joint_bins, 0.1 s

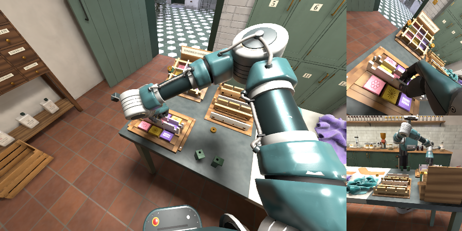R joints 105 12 -114 110 68 -91 132, 487 29 93, -1 0 -100, 84 -54 0, 1, tips 15 38 124, 24 54 125, 6 54 125, -10 40 63, -20 36 58. Torso joints 638. Base. Camera 130 -10 554, 62 -6 -78, -10 -99 0

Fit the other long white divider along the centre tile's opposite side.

128 128 128 128 128 128 128 0 128 128 128 128 128 128 128 128 128 128 128 128 128 128 128 128 128 128 128
